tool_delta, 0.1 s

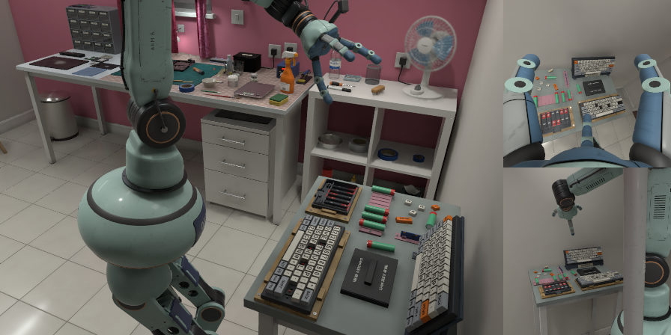R 223 275 914, 58 50 -64, -80 20 -57, 142, tips 0 -82 147, 71 41 147, -71 41 147. Base. Camera 675, 0 50 87, 100 0 0

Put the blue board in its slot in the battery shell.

R495499510498498503494t500509500i492495500m508495500
